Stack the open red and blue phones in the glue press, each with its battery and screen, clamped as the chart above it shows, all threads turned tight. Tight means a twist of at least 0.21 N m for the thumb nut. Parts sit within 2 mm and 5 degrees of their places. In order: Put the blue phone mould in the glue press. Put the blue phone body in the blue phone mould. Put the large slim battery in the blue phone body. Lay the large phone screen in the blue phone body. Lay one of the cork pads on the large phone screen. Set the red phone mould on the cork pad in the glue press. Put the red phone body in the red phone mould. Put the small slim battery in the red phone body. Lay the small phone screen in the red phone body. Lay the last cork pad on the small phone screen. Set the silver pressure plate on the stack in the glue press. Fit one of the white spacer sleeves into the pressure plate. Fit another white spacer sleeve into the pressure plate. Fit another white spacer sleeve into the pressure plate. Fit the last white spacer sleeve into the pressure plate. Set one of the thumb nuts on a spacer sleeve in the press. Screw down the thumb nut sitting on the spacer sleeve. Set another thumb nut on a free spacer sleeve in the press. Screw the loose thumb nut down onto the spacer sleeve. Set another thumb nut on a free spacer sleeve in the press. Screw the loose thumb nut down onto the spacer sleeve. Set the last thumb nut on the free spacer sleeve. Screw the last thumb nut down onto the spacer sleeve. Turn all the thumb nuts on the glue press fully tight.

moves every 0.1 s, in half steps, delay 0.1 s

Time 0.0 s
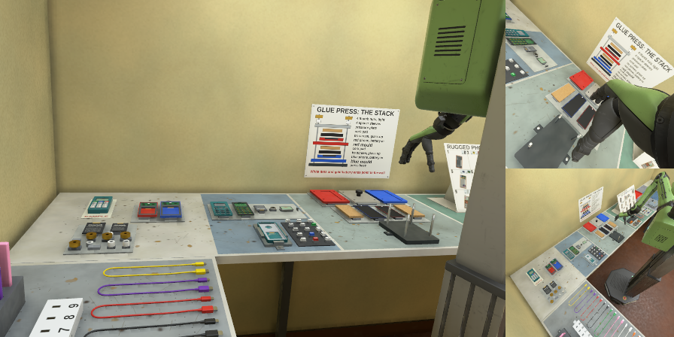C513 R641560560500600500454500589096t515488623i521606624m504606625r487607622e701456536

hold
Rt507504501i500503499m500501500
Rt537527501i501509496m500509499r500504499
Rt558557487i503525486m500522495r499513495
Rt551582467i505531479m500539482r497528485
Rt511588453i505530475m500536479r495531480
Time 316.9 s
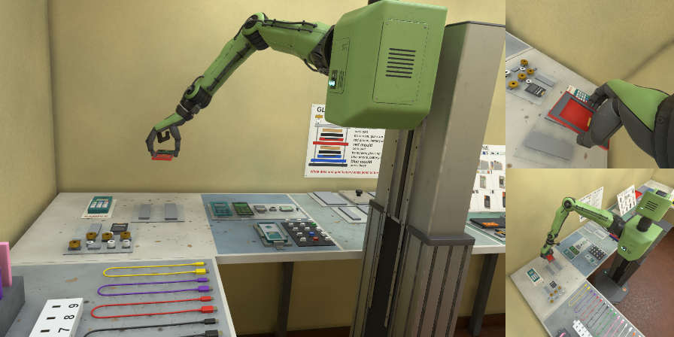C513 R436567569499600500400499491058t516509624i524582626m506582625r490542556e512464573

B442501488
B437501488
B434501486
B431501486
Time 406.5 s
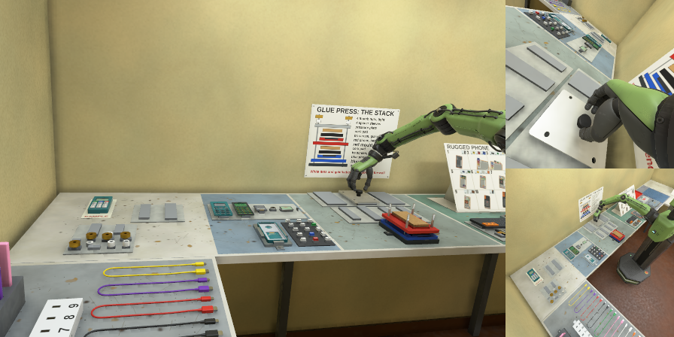C513 R623608644499600500403499478039t515520624i524573626m506573626r490540566e680527599

hold
hold
hold
R502502499
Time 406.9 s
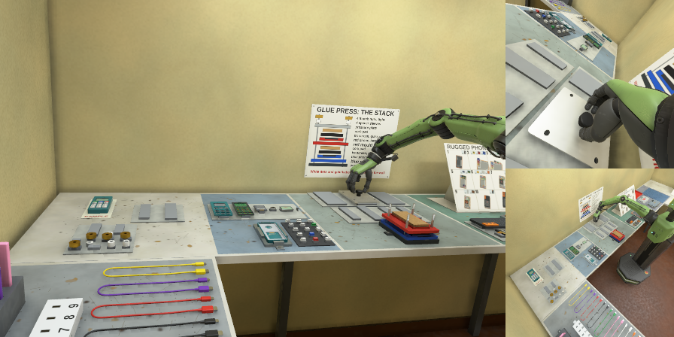C513 R622609644499600500403499478039t515520624i524573626m506573626r490540566e679528599

hold
hold
R502502499
Rt500505500i500495500m500495500
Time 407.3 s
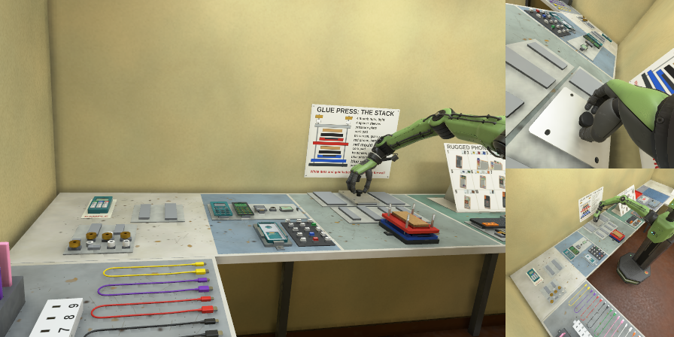C513 R623609644499600500403499478039t515520624i524573626m506573626r490540566e680528599

Rt500513500i500487500m500487500
hold
Rt500503499i499498499m500498499
Rt501506498i499498498m500500498r500500498
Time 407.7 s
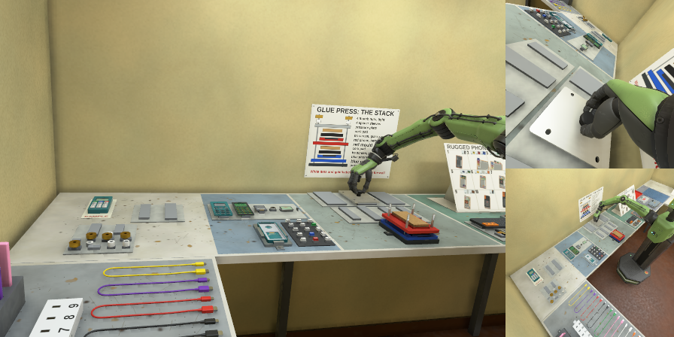C513 R623609644499600500403499478025t515526625i525565626m506565626r490540566e680528599

R500502500t501511496i498496497m500498497r500500497
hold
Rt501511498i499493499m500495499r500500497
Rm500495499r500500497
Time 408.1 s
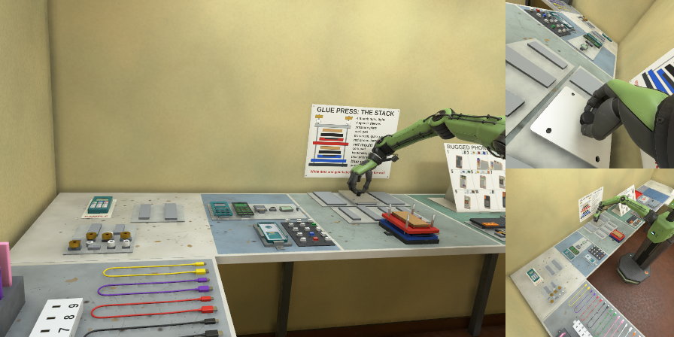C513 R623609644499600500403499478024t515528624i524566625m506566625r490540563e680528599

hold
Ri499493498r500501497
hold
R500496500
R500486500t502511497r500501497e502486499
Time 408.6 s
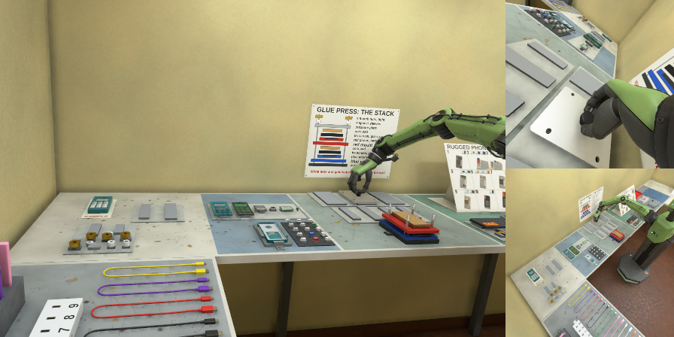C513 R623609644499600500403499478024t515527625i524566625m506565625r490541559e680528599

R500476500e502474499
R499464498e502464499
R501454497e500460500
R499446498e500454500
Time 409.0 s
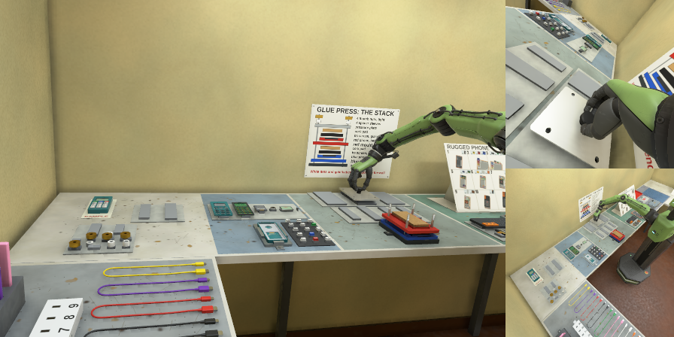C513 R623604644499600500403499478024t515527624i524566625m506565625r490542556e680522599

R499442498e497452499
R501444497e498454501
R501448497e500454500
R501452497e500456500
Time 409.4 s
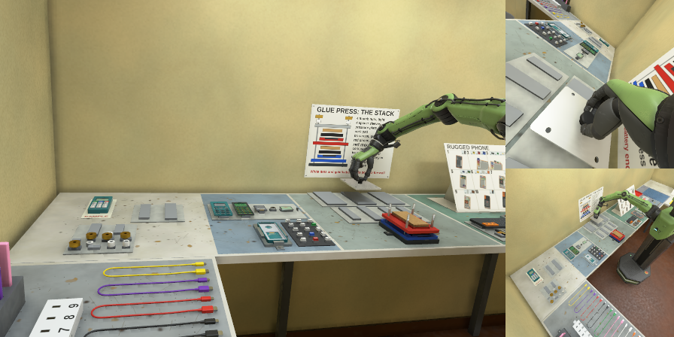C513 R623593645499600499403499477024t515527624i524566625m506565625r490542556e679511599

R501450497e500454500
R501450497e500454500
R501450497e500454500
R501450497e500456500
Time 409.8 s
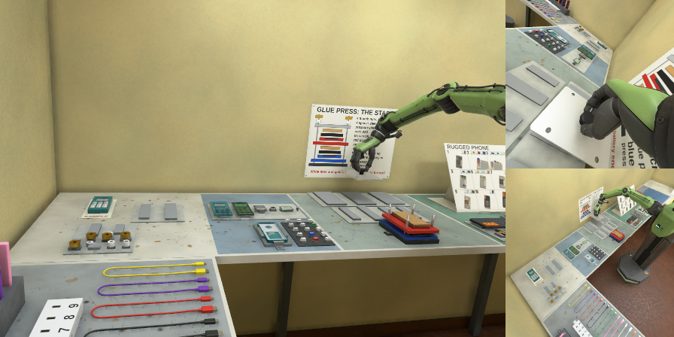C513 R623583645499600499403499477024t515527624i524566625m506565625r490542556e679501599

R501450497e500456500
R501450497e500456500
R501452497t500511497r500501499e500456500
R501450497e500454500
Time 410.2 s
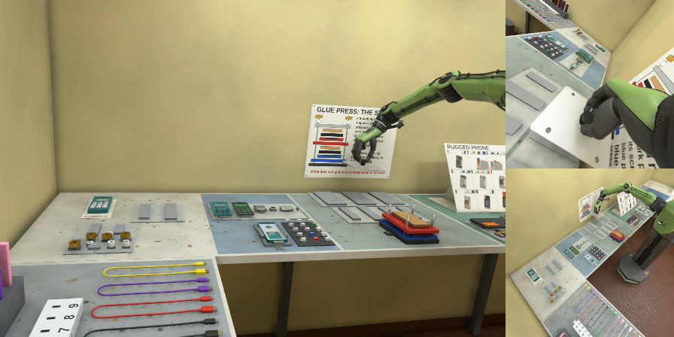C513 R623573645499600499403499477024t515527624i524566625m506565625r490542556e679491599

R501450497e500456500
R501450497e500454500
R501450497e500456500
R501448497e500454500
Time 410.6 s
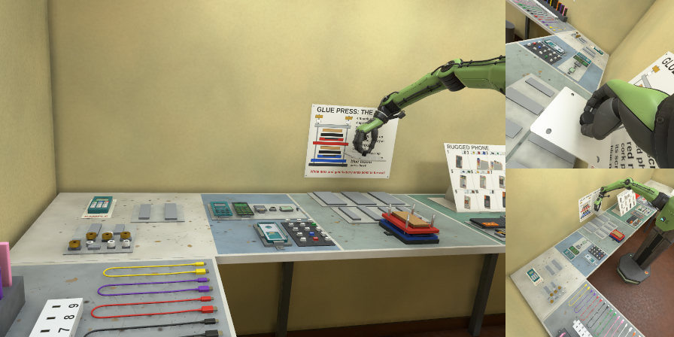C513 R623563645499600499403499477024t514527624i524566625m506565625r490543555e679481599

R501450497e500454500
R501450497e500456500
R501452497e500456500
R501458497e503456501
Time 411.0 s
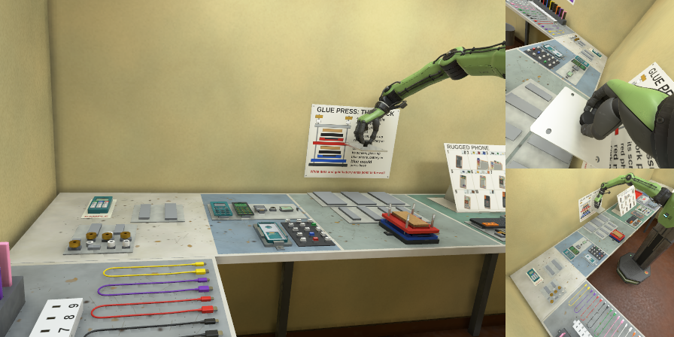C513 R623553645499600499403499477024t514527624i524566625m506565625r490543555e679471599

R501466497e503462501
R501476497e503474501
R500486500e502488499
hold
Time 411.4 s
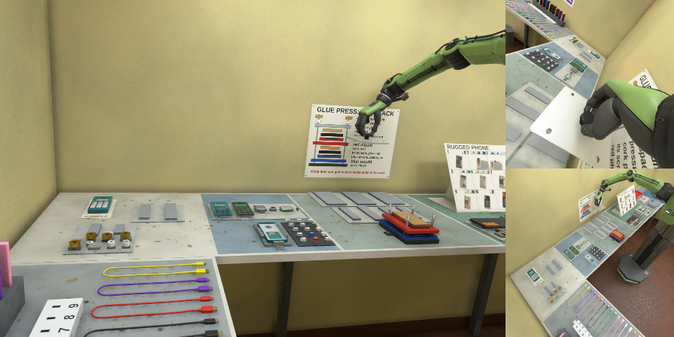C513 R623547644499600500403499478024t514527624i524566625m506565625r490543555e680465599

hold
hold
hold
R502524479
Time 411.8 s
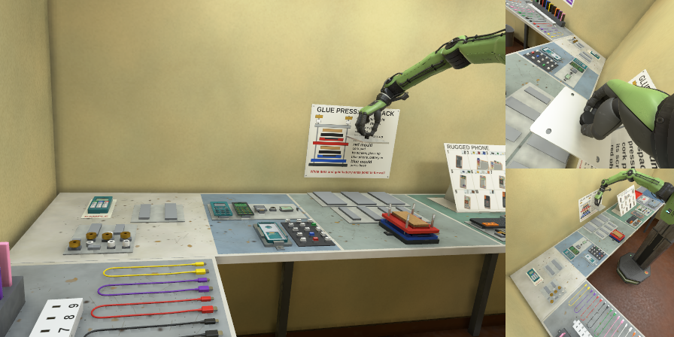C513 R623547645499600500403499478024t514527624i524566625m506565625r490543555e680466599

R504554461
R507576442
R509580432
R511580423
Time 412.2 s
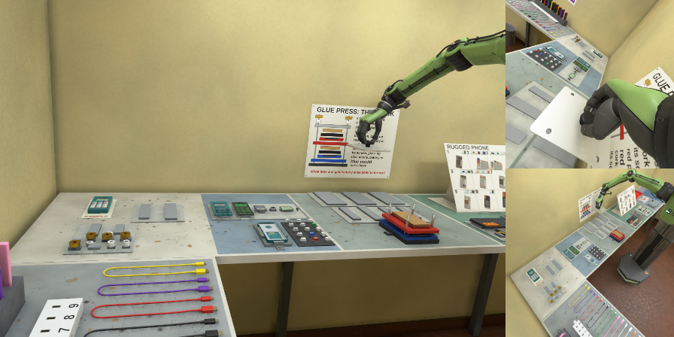C513 R624559636500600500403499477024t514527624i524566625m506565625r490543555e684468599

R513574416
R513566411499500498500
R515560406
R517552400
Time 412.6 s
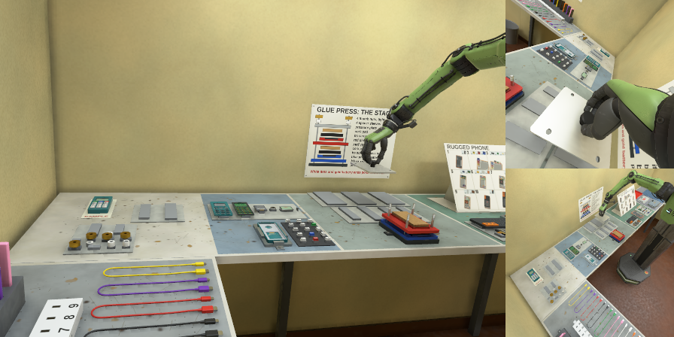C513 R627575617500600500402500478024t514527624i524566625m506565625r490543555e690473599

R520544397500498500500
R521534394502498499500
R522526392
R523516389t502511497m500497499
